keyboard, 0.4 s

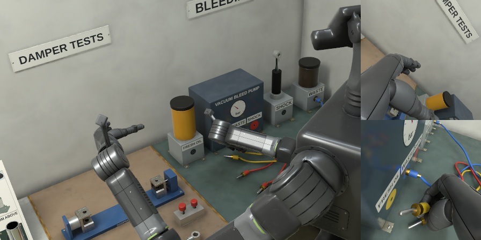R 107 1090 1455, -19 92 36, 88 -1 48, 0, tips 12 58 100, 24 28 93, 7 46 63, -10 43 55, -22 42 50. L -223 737 1119, 49 17 86, 87 -21 -45, 96, tips 15 12 123, 21 -106 124, 4 -106 125, -13 -107 122, -28 -104 102. Base. Camera 1124, -5 54 84, 100 8 0

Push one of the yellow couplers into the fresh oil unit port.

-
